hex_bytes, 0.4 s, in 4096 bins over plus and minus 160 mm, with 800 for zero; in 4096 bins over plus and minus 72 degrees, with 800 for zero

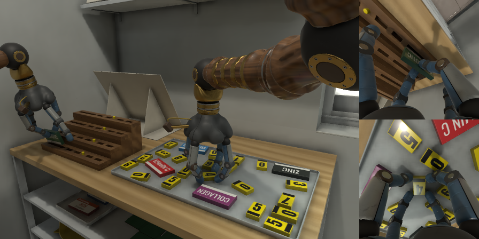R 73 354 657, 0 100 0, 66 0 75, 49, tips 0 -33 179, 34 0 179, 0 35 179, -34 0 179. L -480 294 880, 13 96 24, -53 27 -80, 7, tips 0 13 179, 116 0 176, 0 -13 180, -115 0 177. Base. Camera 377, -1 28 96, 100 2 0

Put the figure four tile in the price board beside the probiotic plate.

801801804800800800D8A8007F97DF7D67F97D28047DA7D48258007D180F8337EF89E7D37FDFFF800800800800800800800800800800800800800800800
